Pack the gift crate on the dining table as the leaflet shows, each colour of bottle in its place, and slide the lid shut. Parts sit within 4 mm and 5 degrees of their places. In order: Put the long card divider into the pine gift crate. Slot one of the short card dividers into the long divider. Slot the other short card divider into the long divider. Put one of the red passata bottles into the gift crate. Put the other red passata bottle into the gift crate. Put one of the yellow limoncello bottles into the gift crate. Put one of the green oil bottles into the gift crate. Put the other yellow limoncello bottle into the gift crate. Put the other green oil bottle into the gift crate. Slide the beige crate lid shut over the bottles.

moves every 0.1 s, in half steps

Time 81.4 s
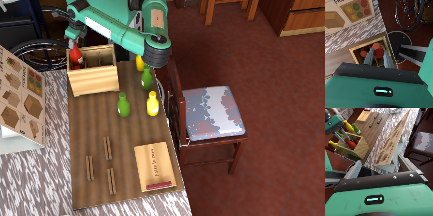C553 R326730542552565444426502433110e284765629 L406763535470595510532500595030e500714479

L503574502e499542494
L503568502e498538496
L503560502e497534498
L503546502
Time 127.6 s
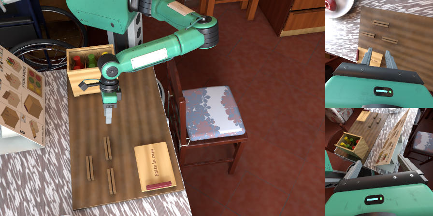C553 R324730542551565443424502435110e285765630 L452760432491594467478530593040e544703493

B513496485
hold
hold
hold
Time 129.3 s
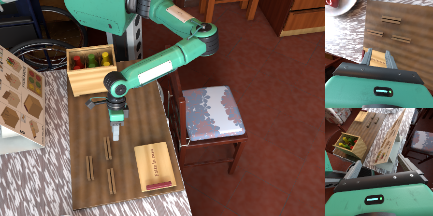C553 R322730542550565443423502436110e283765631 L464769418493594467479531593040e544709489

L581542440499500494500
L578540441499500494500
L578542441499498494500
L578544441499498494500
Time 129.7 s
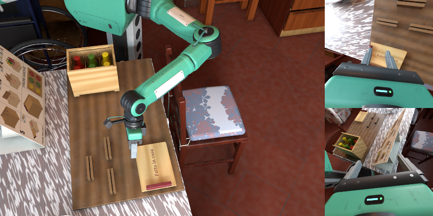C553 R322730542550565443423502436110e283765631 L481778406497594467480532593040e547713490

L578542441498498496500
L577540442498498496500
L569536447498498496500e488514490
L561532453499500494500
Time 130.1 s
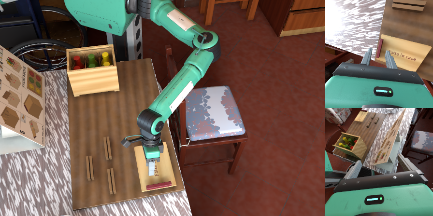C553 R322729542550565443423502436110e283765631 L497787393500594467480533592040e546718489

L546524465
L532516480
L516504489498500499500
hold
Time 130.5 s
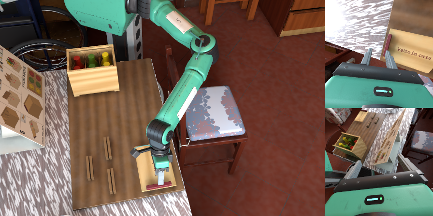C553 R322730542550565443423502436110e283765631 L504791388502594467481533592040e545720488

hold
hold
hold
L501516506512498500500
L499534509526498500500
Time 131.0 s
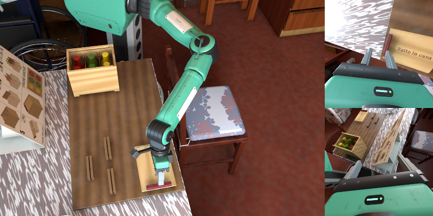C553 R322729542550565443423502436110e283765631 L504792388502595469480531593040e544720487

L498544511532500502500
L498544511532500502500
L501544510529500502500
L499544509525500502500
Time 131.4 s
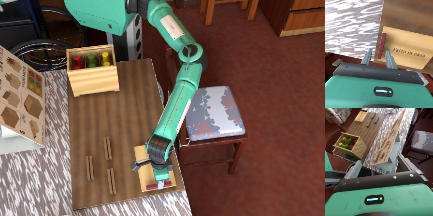C553 R322730542550565443423502436110e283765631 L503802390501600492480508598040e532726480

L500542507516500501500
L501540506507500500500
L502534504
L501526503500500500500
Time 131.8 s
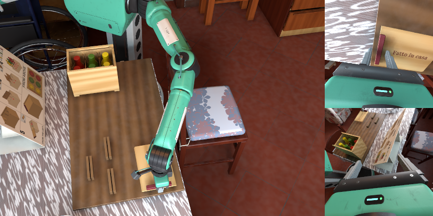C553 R322730542550565443423502436110e283765631 L503811390500600500480500598040e527732478

L500514500
hold
L501498503
L501496503500500500460
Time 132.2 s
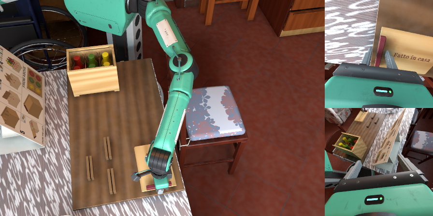C553 R322730542550565443423502436110e283765631 L503813390500600500480500598040e526733478

hold
hold
L501498503
hold
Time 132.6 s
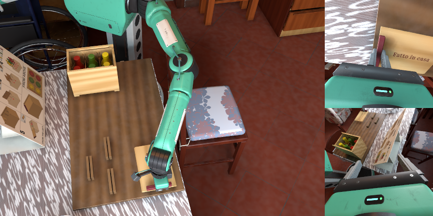C553 R322730542550565443423502436110e283765631 L503813390500600500480500598014e526733478

hold
L501486503
L498472506
L489452521500494500500
L475436543500486500500
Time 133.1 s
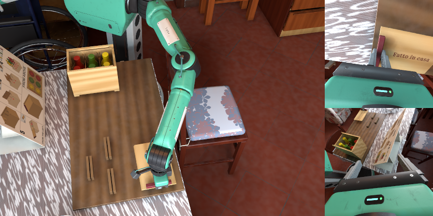C553 R322730542550565443423502436110e283765631 L502808392500600500478500598014e529730479

L464428565500480500500e552448523
L456430576502476501500e548448526
L452432583502474501500
L452434583502472501500
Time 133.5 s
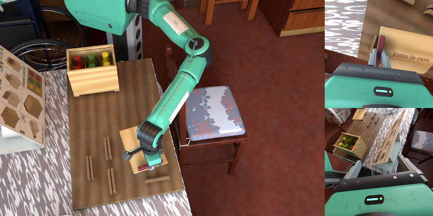C553 R322730542550565443423502436110e283765631 L494794406501600499463501593014e540719485

L450434582503472499500
L450432582503474499500
L450432582502474501500
L451434585502474501500
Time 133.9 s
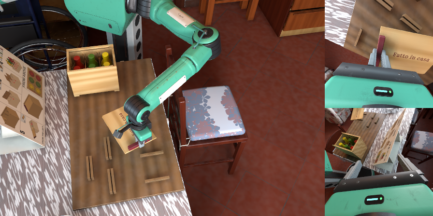C553 R322730542550565443423502436110e283765631 L483780423501600499445502584014e547713490

L450438587503472499500e505470510
L447444587503472499500e501466510
L445450591502472501500
L443456594502472501500
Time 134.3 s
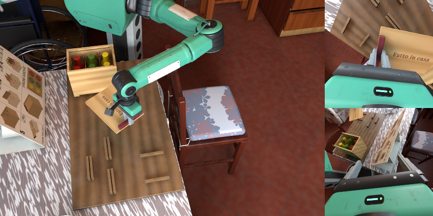C553 R322730542550565443423502436110e283765631 L472769441501600499430502571014e549707493

L444464595503472499500
L443470597503472499500
L441478597502472501500e477472492
L439486599500474500500
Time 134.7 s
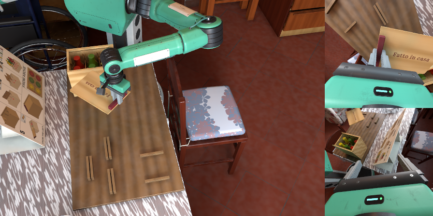C553 R322730542550565443423502436110e283765631 L460763460502600499417502555014e547702493

L441492600500474500500
L441496600502474501500
L439496599502474501500e451468483
L442498598503474499500e438464482
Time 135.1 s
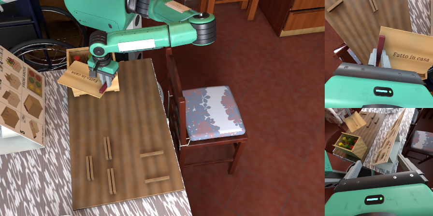C553 R322730542550565443423502436110e283765631 L448762480502600499408503539014e538696490

L445498593503474499500e438466482
L452498583502478501500e441472484
L463498562499484502500e453478489
L476498542500490500500e465486492
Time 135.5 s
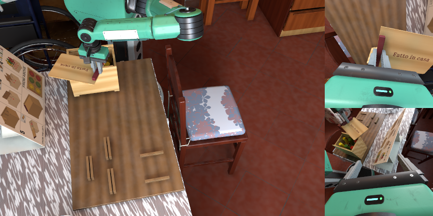C553 R322730542550565443423502436110e283765631 L437762497503600499403503523014e527689487

L491498522502494501500e483494496
hold
hold
L503500499
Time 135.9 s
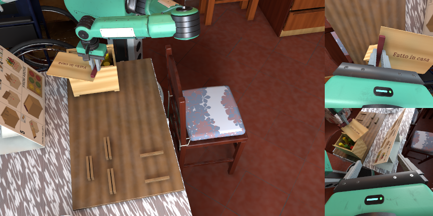C553 R322730542550565443423502436110e283765631 L436762500503600500402503521014e524688486

hold
hold
hold
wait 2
B497501504
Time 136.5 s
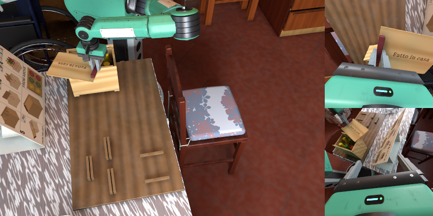C553 R322730542550565443423502436110e283765631 L436762500503600500402503521014e524688486

B489504515
L503498502 B477508532
B465511547
B456513559
